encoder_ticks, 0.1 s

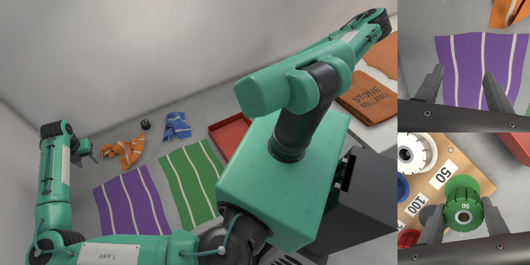R joints 54 112 -94 134 -108 54 -84, 238 -510 76, 0 1 -100, 93 37 0, 48. L joints 84 32 -80 74 83 -95 -2, 712 217 215, 0 0 -100, -68 -73 0, 55. Torso joints 692. Base. Camera 51 301 957, 37 -46 -80, -85 -53 -9
2661,3323,979,3569,817,2659,1088,48,3001,2414,1136,2892,2991,972,2029,55,692,0,0,2048

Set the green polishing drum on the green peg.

2671,3321,964,3569,808,2657,1091,33,3001,2414,1136,2891,2991,972,2028,55,692,0,0,2048
